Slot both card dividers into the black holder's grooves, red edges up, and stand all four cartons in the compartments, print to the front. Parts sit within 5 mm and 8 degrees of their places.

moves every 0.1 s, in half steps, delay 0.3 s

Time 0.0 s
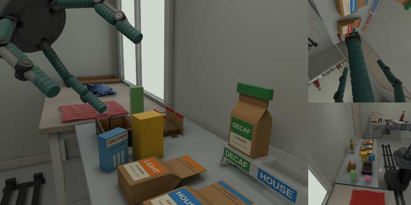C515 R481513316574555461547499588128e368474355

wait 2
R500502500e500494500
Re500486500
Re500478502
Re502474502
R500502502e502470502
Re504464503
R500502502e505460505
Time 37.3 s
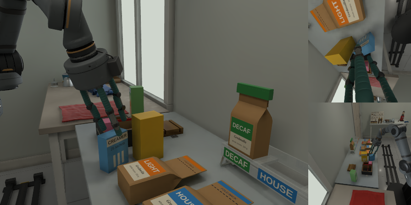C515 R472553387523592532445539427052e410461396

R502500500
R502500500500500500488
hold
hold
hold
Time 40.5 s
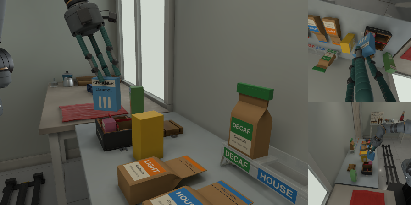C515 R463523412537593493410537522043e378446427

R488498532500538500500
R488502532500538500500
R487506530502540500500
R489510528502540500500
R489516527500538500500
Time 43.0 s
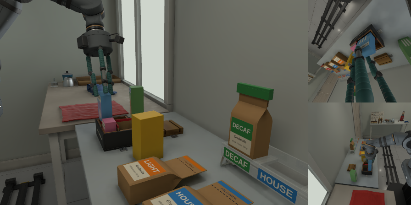C515 R454540431515593466463537585043e388455441

R498552502
R500542502
R498530500
R498514500
hold
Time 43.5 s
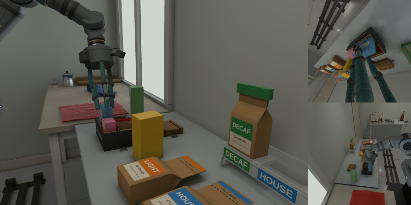C515 R454553431515593466463537585043e391459442

hold
R500500500500500500507
R500498500
R499484504
R501468504500500500509
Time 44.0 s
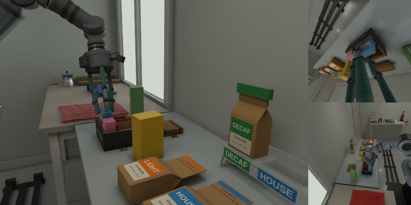C515 R454555431515593466463537585043e392460442

R511460496496498497500
R524460482492496497522
R543460461491494496500
R565462442491492494533
R577466430489492494500
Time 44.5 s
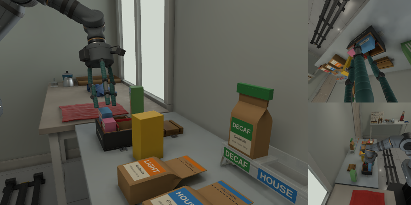C515 R456549430517592465463539584057e391458442

R582470427489492494533
R582476425489492494500
R582480425489492494500
R578488427487492494500
R571498433489492494500
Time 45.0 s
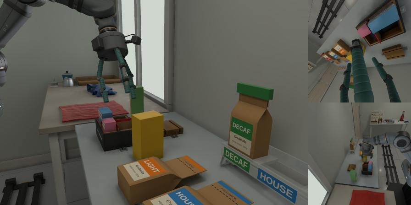C515 R474539414523588458460548578097e399459437

R551510452491494494500
R530518471493494495500
R512512488
hold
hold
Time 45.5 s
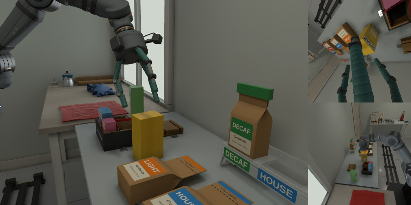C515 R492539397529582451457557570108e412464431

hold
R503514496
R505530493500500498494
R506540489
R506540491500500500492
R505534493
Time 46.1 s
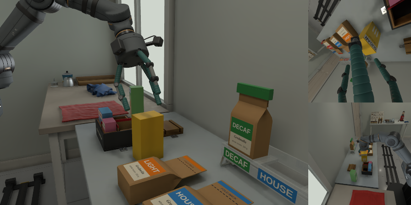C515 R493541396531581451457558569108e413465431

R505526495
R503514496
hold
hold
R500498500502500500489
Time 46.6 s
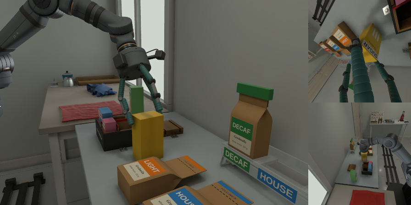C515 R495550394531581450457559569099e416469430

R500500500
R500500498500500500500
hold
hold
hold
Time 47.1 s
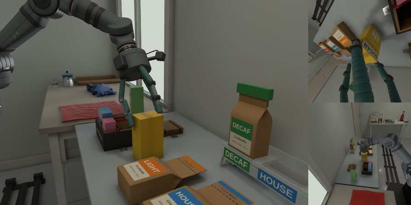C515 R495551394531581451457558569093e416469429

hold
hold
hold
R502502498
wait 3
R500484500
R500466500500496500500
R497444508500484498500
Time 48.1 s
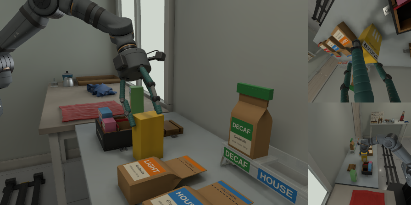C515 R495551393531581451457558569090e416469429

R491432517500472498500
R487428528498466498500
R484432536498466500500
R479440541500466500500
R476444544500464500500
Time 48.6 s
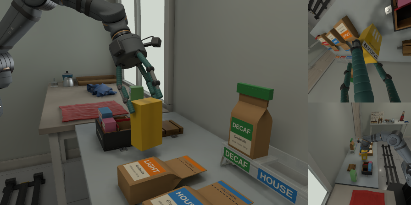C515 R494539396539581456448558562090e410463429

R476448546500464500500
R475454548498464500500
R475460548498464500500
R471462550500464500500
R471466550500464500500
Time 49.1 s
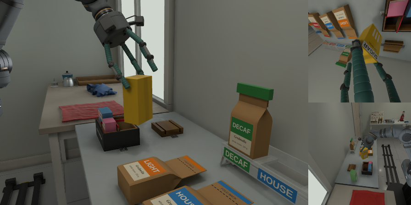C515 R488523407552581471431559541090e393452429

R472470552500464500500
R472476552500464500500
R473480550500464502500
R471486548500464502500
R473492548500464500500
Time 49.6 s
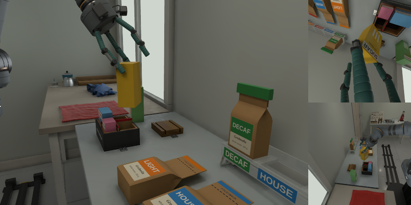C515 R480515421559580490421560515090e379447430

R474500546500464500500
R474508542500464502500
R478522535498466502500
R483532527498468500500
R489536518500474500500
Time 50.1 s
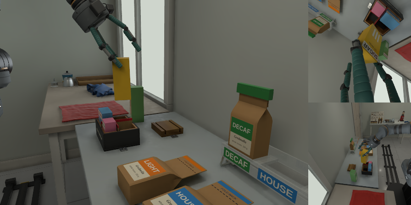C515 R473512434559580510421560488090e371445430

R494534509500482502500
R495522503500490502500
hold
hold
hold
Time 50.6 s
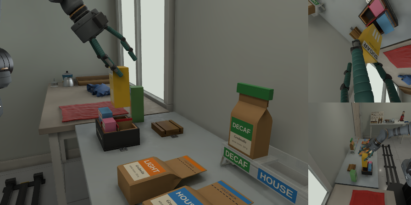C515 R470521440555580524426560470090e372445429

hold
R502508502502498500500
R501518506502496500500
R502532502e512510500
R498540502e514510499
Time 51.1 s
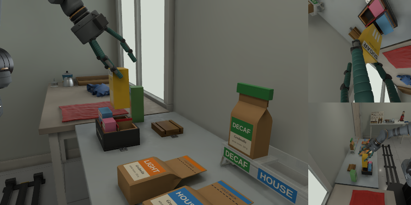C515 R470521440555580524426560469090e372445429

R496538499e511508496
R497532495e507506497
R495530493500500502500
R495528493
R497534495
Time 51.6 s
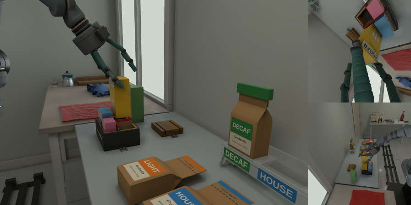C515 R470530441555580526427561468090e376447428

R498542498
R496548499
R496550501
R498542500
R498528500
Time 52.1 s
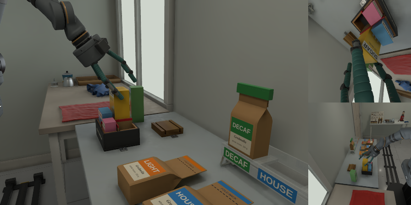C515 R470540440555580526427560468090e379449427

R498514500
hold
hold
hold
R500500500500500500507
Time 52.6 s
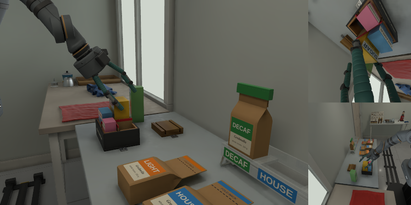C515 R470548440555580526427561469090e383453426

R500496500
R494482497
R491466496
R489456496
R490454500500502502494
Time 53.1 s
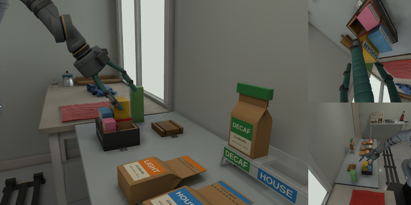C515 R469548440555580526427561468097e383453426

R496458522499504504500
R508462546499506504485
R521468577499508506500
R530472597499510506490
R534480606499510506500
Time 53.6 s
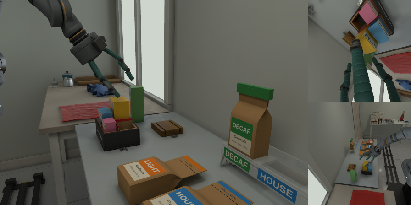C515 R467536442554581524425559470088e376448428

R534486608499510506495
R533496601499510506500
R533508589499508506500
R528518562499506504500
R518522534500504502500
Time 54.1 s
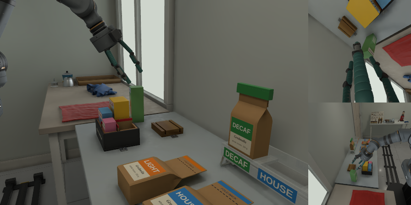C515 R474531468550585517419552475073e382449437

R508514514502502500500
hold
hold
R500500500
R500504500500500500497
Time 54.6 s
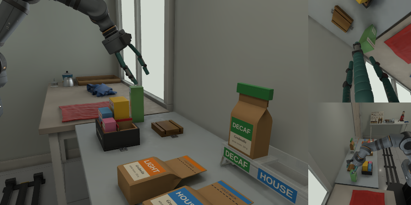C515 R479535480547587514416549478073e392455446

R498518498
R499534496498500502491
R502538498
R506534501500502502500
R504520501
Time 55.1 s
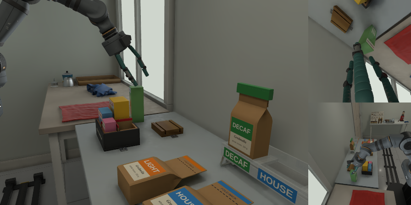C515 R479538479547587514416549479069e392455446

R502506500500500500500
hold
R500498500500500500489
R500500500
hold
